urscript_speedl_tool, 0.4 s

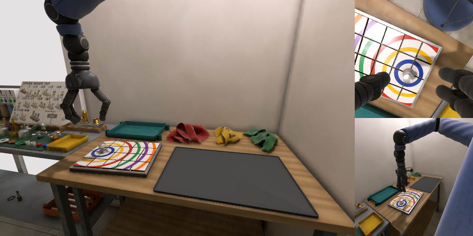R -344 182 615, 0 100 0, -98 0 -20, 70, tips 0 -47 175, 15 46 176, -15 45 176. Base. Camera 390, 0 29 96, 100 1 0

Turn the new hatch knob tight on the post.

halt
